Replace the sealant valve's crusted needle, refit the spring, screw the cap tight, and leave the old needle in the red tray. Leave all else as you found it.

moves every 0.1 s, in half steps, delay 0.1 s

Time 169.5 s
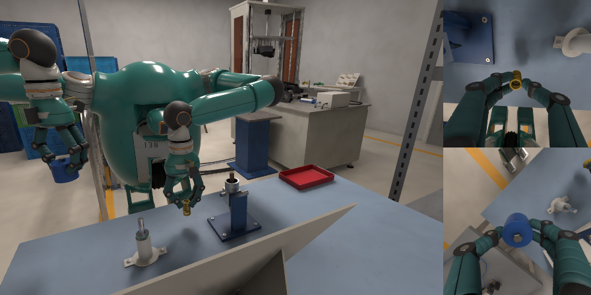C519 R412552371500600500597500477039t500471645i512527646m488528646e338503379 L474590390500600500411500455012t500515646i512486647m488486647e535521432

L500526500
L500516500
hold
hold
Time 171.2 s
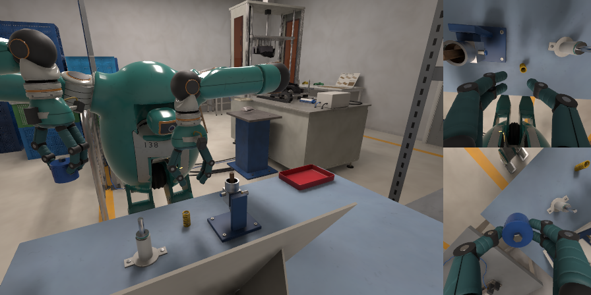C519 R412552371500600500597500477039t500471645i512527646m488528646e338503380 L482568390500600499411500455033t500525646i512476647m488476647e539511435

L586452501
L594476500
L581492500e536492541
L556498501
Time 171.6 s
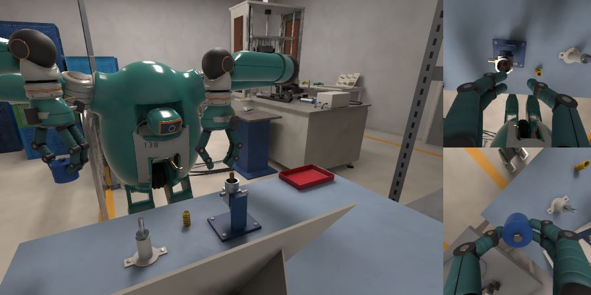C519 R412552371500600500597500477039t500471645i512527646m488528646e338503379 L501559391500600500411500454033t500525646i512475647m488475647e549505445

L526500500
hold
L500500500
hold
L500502500t500495500i500505500m500506500
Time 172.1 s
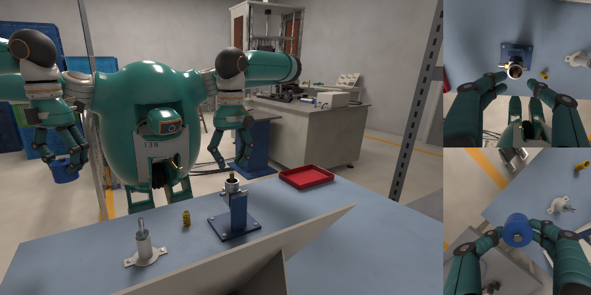C519 R412552371500600500597500477039t500471645i512527646m488528646e338503380 L506559391500600500411500455033t500525646i512475647m488475647e552505449

L500510500t500494500
L500522500i500505500
L500530500t500495499i500503499m500504499
L500532500t500499500i500502500m500501500
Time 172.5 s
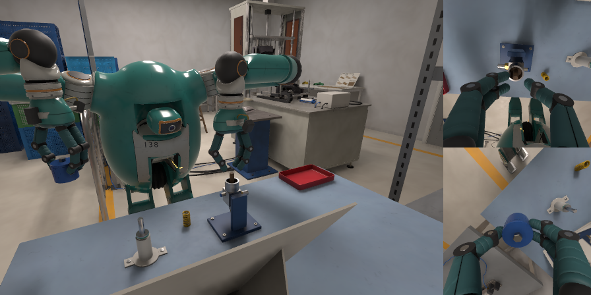C519 R412552371500600500597500477039t500471645i512527646m488528646e338503380 L506562391500600500411500455023t500520646i512480647m488481647e552506449

L498528499
L497522500t500501500
L499512502
L500504500
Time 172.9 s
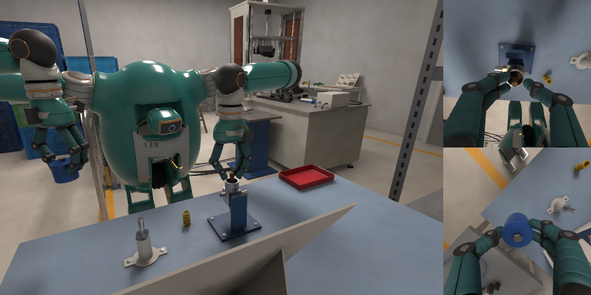C519 R412552371500600500597500477039t500471645i512527646m488528646e338503380 L505568391500600500411500455021t500519646i512481647m488481647e552509449

hold
Lm500500499
Lt500496500i500505500m500506499
Ri500483495m500483496 Lt500495500
Lt500495500i500506500m500505500
Lt500495500i500506500m500505500
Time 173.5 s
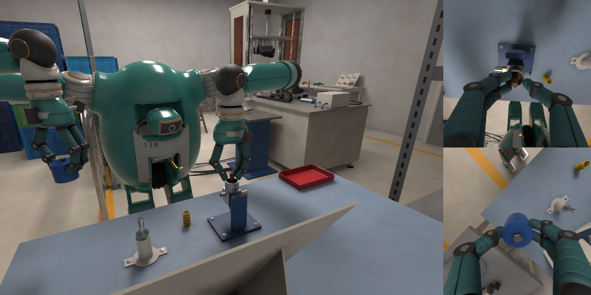C519 R412552371500600500597500477039t500471645i512527646m488528646e338503380 L505568391500600500411500455015t500517646i512484647m488485646e552509449

Lt500495500i500506500m500504500
Lt500495500i500506500m500505500
Lt500495500i500506500m500505500
Lt500497500i500505500m500502500
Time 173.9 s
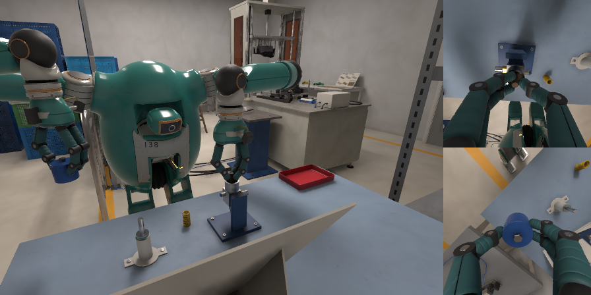C519 R412552371500600500597500477039t500471645i512527646m488528647e338503380 L505568391500600500411500455004t500511646i512491647m488489647e552509449

Lt500497498i500503498m500502498
Lt500495497i500504497m500504497
L500498500i500503498
L500482500t500494498i500503499m500506499
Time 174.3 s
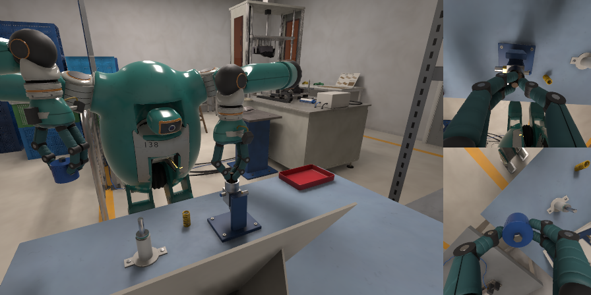C519 R412552371500600500597500477039t500471645i512527646m488528647e338503380 L505568391500600500411500455001t500510645i512494646m488490646e552509449

L500462500
L502442501
L502426501m500506498
L500420500
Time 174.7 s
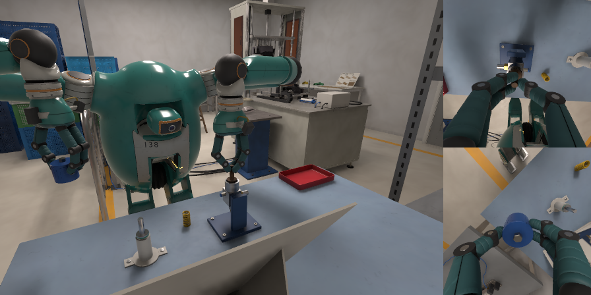C519 R412552371500600500597500477039t500471645i512527646m488528647e338503380 L506561391500600500411500455000t500509645i512494646m488491647e552506449

L502422501
L511430506500496497500
L523442513496492492500
L539466525494484485500
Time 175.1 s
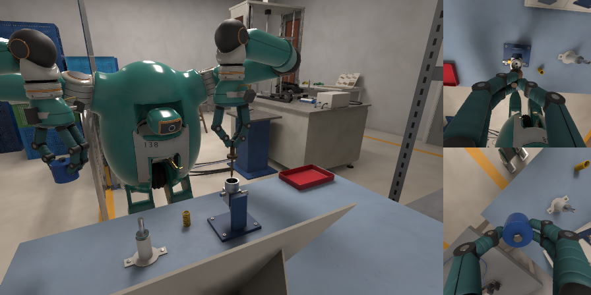C519 R412552371500600500597500477039t500471645i512527646m488528647e338503380 L507544392501600499412500453000t500509645i512494646m488491647e551498450

L552486534492478478500
L560498537490474477500e526478548
L561500538489474476500
L560500540489474476500
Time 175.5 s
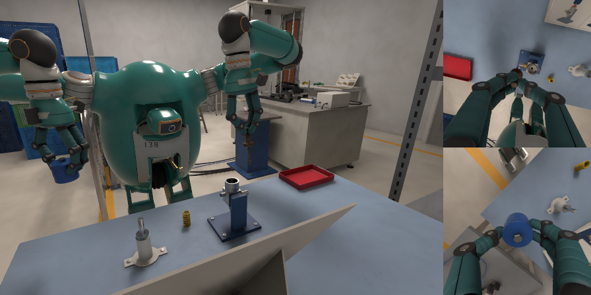C519 R412552371500600500597500477039t500471645i512527646m488528647e338503380 L517539398515599495420509440000t500509645i512494646m488491647e555492458

L560504540490474477500i500504499m500505498
L560506540490474477500
L558512543490474474500e513486541
L557516547490476474500e512482546
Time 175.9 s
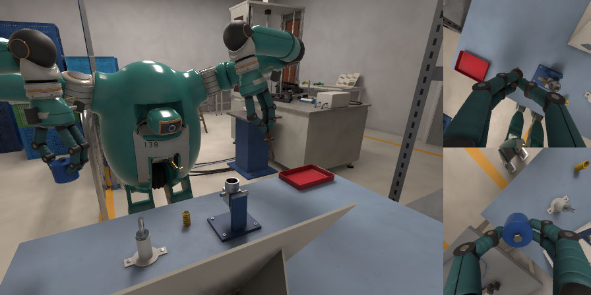C519 R412552371500600500597500477039t500471645i512527646m488528647e338503380 L531540407534594492436517425000t500509645i512495647m488491647e559491468

L559520551490476477500e514492547
L558528556490474477500
L557532557489474476500
L555536559490474477500
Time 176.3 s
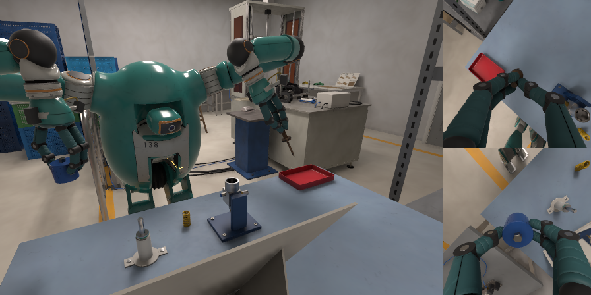C519 R412552371500600500597500477039t500471645i512527646m488528647e338503380 L544544419552585493455521413000t500509645i512495646m488491647e562489479

L555536559490474477500
L553536559489474476500
L553536559489474476500
L554536558491474475500
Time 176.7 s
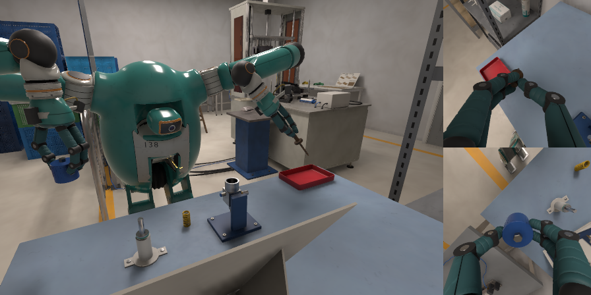C519 R412552371500600500597500477039t500471645i512527646m488528647e338503380 L556552432567574499477519405000t500509645i512496646m488491647e565494487

L552536557491474475500
L547540550489474476500e507520513
L542546543489476476500e502510497
L536558536490476477500e498510470
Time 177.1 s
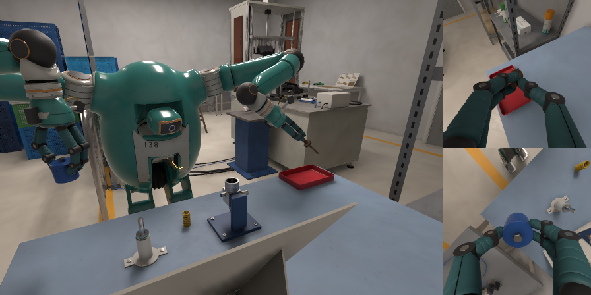C519 R412552371500600500597500477039t500471645i512527646m488528647e338503380 L567560445579561508499514401000t500509645i512496646m488491647e567499492

L526572528492476478500e495516445
L513586516491478480500e487528416
L505588504491480480500e482538404
L500574500492482484500e482542420
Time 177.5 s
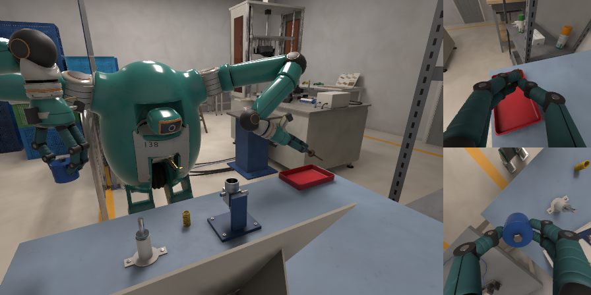C519 R412552371500600500597500477039t500471645i512527646m488528647e338503380 L573575452586547519518506402000t500509645i512496646m488491647e566503481

L500550500495488491500
L499524502
hold
L498500499
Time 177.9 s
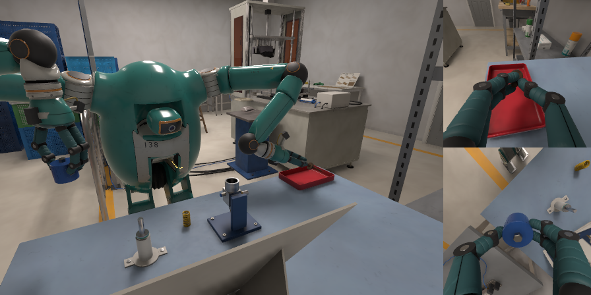C519 R412552371500600500597500477039t500471645i512527646m488528647e338503380 L573587452588540525528500404000t500509645i512495646m488491647e564511469

hold
L499502502
L493512505
L488524509
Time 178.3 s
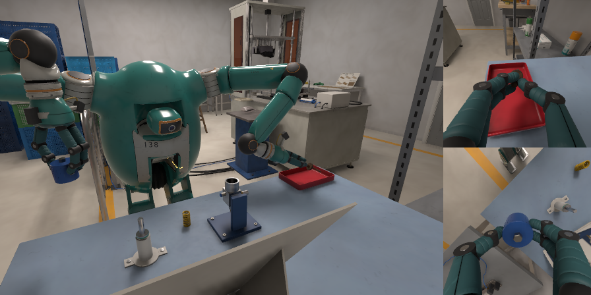C519 R412552371500600500597500477039t500471645i512527646m488528647e338503380 L573587452588541525527500404000t500509645i512495646m488491647e564511469

L485530509
L488530506
L495526503
L499520502
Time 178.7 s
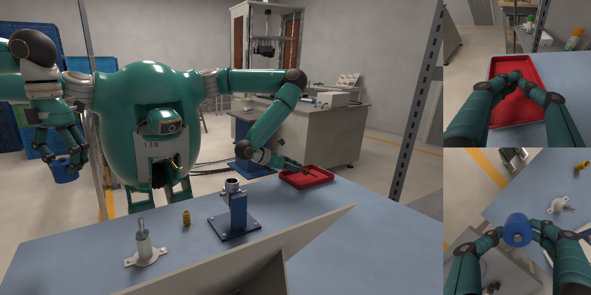C519 R412552371500600500597500477039t500471645i512527646m488528647e338503380 L570594453588541525527500404000t500509645i512495646m488491647e563516467

L499512502500498500500
hold
hold
hold
Lt500502500i500498500m500498500
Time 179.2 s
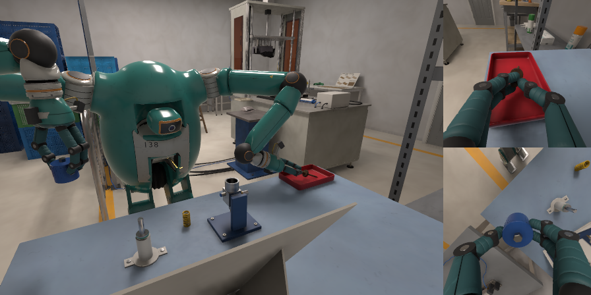C519 R412552371500600500597500477039t500471645i512527646m488528647e338503380 L570596454588541526528500404000t500509645i512496646m488491647e563519466

hold
Lm500498500
Lt500502500i500498500m500498500
Lt500502500m500498500
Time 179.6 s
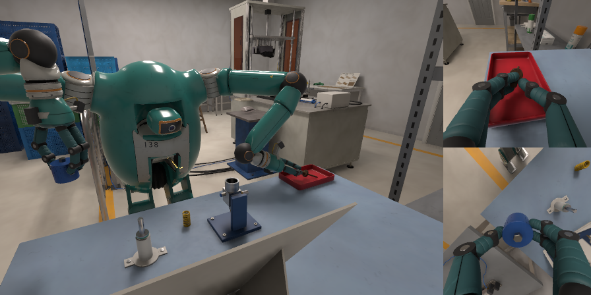C519 R412552371500600500597500477039t500471645i512527646m488528647e338503380 L570596454588541526528500404002t500510645i512495646m488488647e563518466

Lt500502500i500498500m500498500
Lt500502500i500498500m500498500
Lt500502500i500501499m500498500
Lt500502500
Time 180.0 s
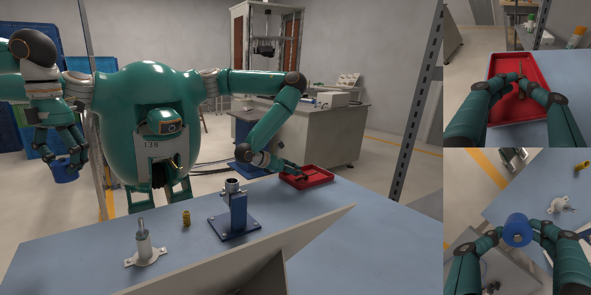C519 R412552371500600500597500477039t500471645i512527646m488528647e338503380 L570596454588541526528500404006t500513645i512493646m488486647e563518466

Lt500502500i500502499m500498500
Lt500502499
Lt500503499m500498499
Lt500503500
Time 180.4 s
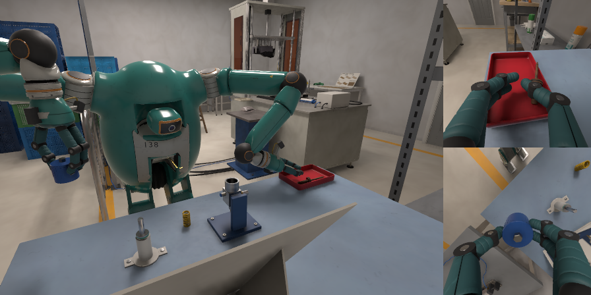C519 R412552371500600500597500477039t500471645i512527646m488528647e338503380 L570596454588541526528500404009t500515645i512495645m488484647e563518466

L500500500499502504500t500504501m500498500
L500500500497502513500t500505501m500498500
L502500501495504522500
L502500504495506529500t500504500m500498499
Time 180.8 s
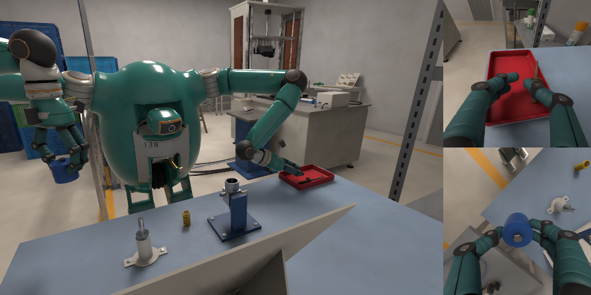C519 R412552371500600500597500477039t500471645i512527646m488528647e338503380 L570596453585547524527501404014t500520645i512495645m488482647e564517468

L502500504494506533500t500502500
L502500501494504536500m500498500
L502500501495506539500m500497500
L503500502493506538500m500497500
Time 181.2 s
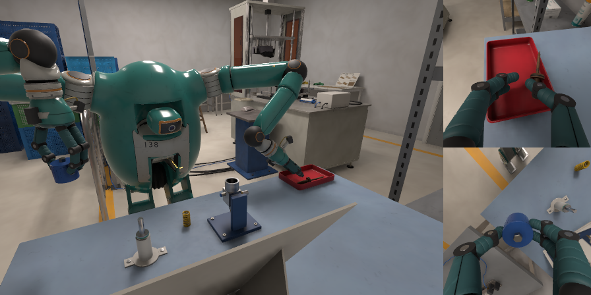C519 R412552371500600500597500477039t500471645i512527646m488528647e338503380 L570597454571568518523502403018t500522646i512495645m488480646e567509481

L503502502493506538500m500497500e505466578
L504502501494506536500m500497500
L503500502494506536500m500496500
L503502502494506536500
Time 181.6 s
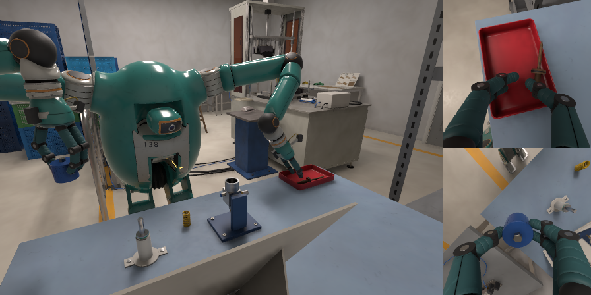C519 R412552371500600500597500477039t500471645i512527646m488528647e338503380 L570597454550586511517503402019t500522646i512495645m488477646e568502497

L503502502493504538500m500496500
L503502502493504538500m500496500
L504502501494506536500
L505502504494506536500
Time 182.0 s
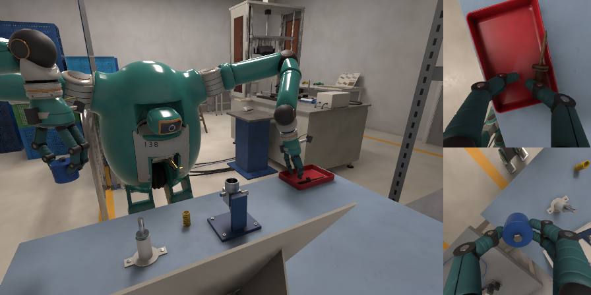C519 R412552371500600500597500477039t500471645i512527646m488528647e338503380 L570598455525597505513502401022t500522646i512495645m488472646e567499510

L503506502495504529500
L503512500496504518500
L502514497
L500512490
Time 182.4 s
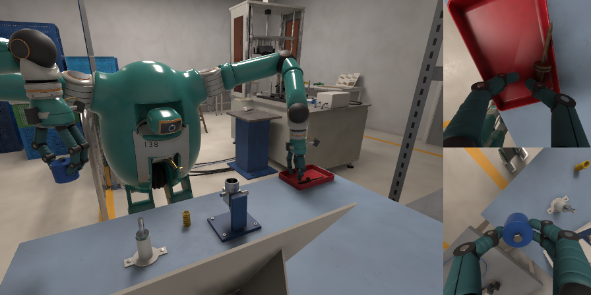C519 R412552371500600500597500477039t500471645i512527646m488528647e338503380 L571600455507600501510500400022t500522646i512495645m488471646e566499515

L500510487500500500500
L500504484
L502498484
L502494484
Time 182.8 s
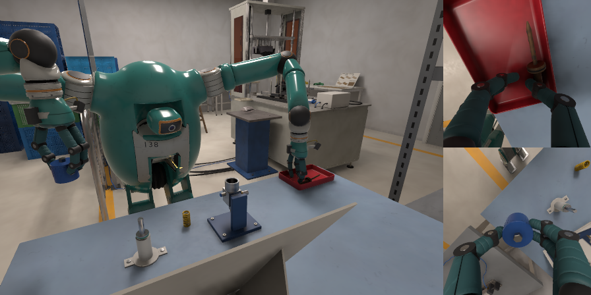C519 R412552371500600500597500477039t500471645i512527646m488528647e338503380 L571601452507600501509500400022t500522646i512495645m488471646e567500512

L500488490
L500476500
L499476504
hold
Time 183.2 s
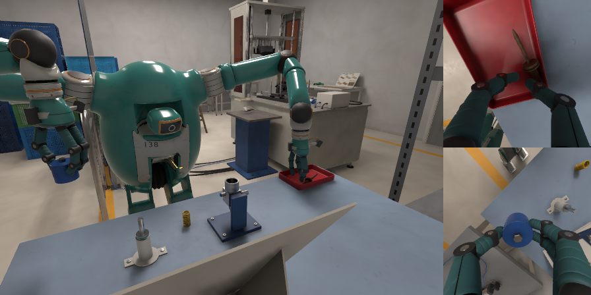C519 R412552371500600500597500477039t500471645i512527646m488528647e338503380 L571598450507600501509500400022t500522646i512495645m488471646e567499512

L500498500
hold
hold
L500480500500504500500t500499500i500485502m500509500
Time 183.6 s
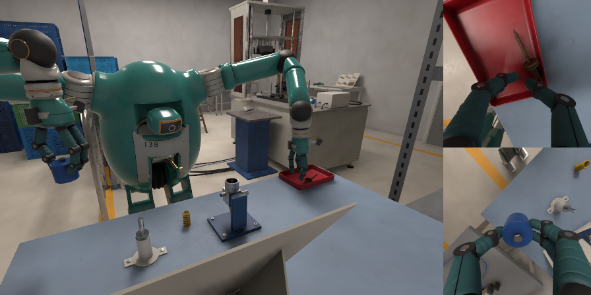C519 R412552371500600500597500477039t500471645i512527646m488528647e338503380 L571597450507600501509500400022t500522646i512495645m488471646e566499513

L497460498500510500500
L478448483502520501500
L455442467502528501500
L435442454500534503500e496480469
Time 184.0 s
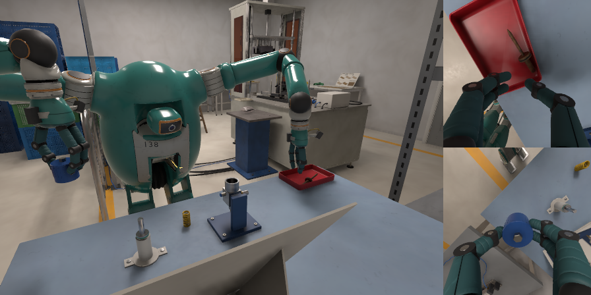C519 R412552371500600500597500477039t500471645i512527646m488528647e338503380 L568588448507600500498500400024t500521646i512482647m488479646e566497514

L427446447502536504500
L424448445503536502500
L425448446502536501500
L427448445500536503500
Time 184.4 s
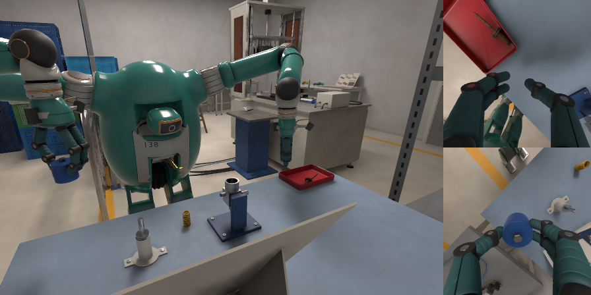C519 R412552371500600500597500477039t500471645i512527646m488528647e338503380 L552576436505600500472501404024t500521646i512480647m488480646e566493506

L424452445500536503500
L421458442502532501500e484472421
L417466440502528501500
L417478437500522503500
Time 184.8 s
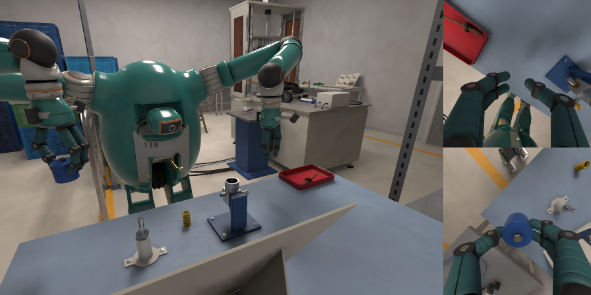C519 R412552371500600500597500477039t500471645i512527646m488528647e338503379 L535566423504600499448502414024t500521646i512480647m488480646e564488490

L414486437500518503500
L414492437500516503500e461488408
L414494437499516502500
L414494437499516502500
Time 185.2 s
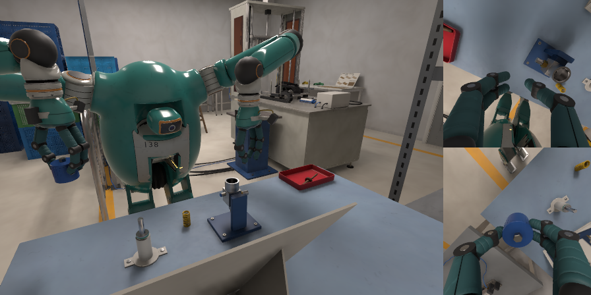C519 R412552371500600500597500477039t500471645i512527646m488528647e338503380 L517563409503600499437501423024t500521646i512480647m488480646e558485470

L414496437502516501500
L414498437502516501500
L414502437499516502500e435504424
L414506437499516502500e432508428
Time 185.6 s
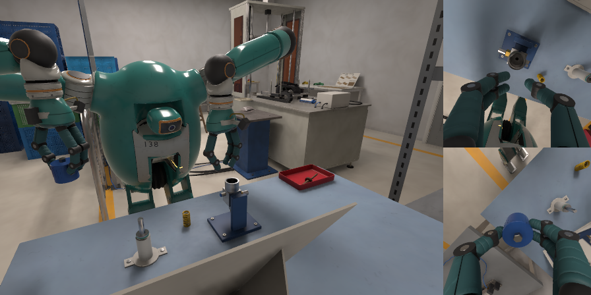C519 R412552371500600500597500477039t500471645i512527646m488528647e338503380 L498562394502600500428502431024t500521646i512480647m488480646e546485451

L414508437499516502500e426514432
L414512437499516502500
L414516437499516502500
L414516437499514502500
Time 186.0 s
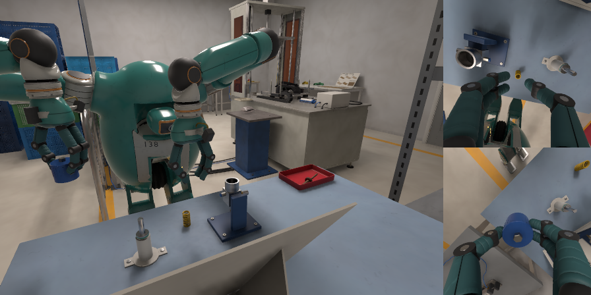C519 R412552371500600500597500477039t500471645i512527646m488528647e338503380 L480565380501600500420501440024t500521646i512480647m488480646e530488435

L414514437499514502500
L416514439499516502500
L421514442499516502500
L436512455499512502500
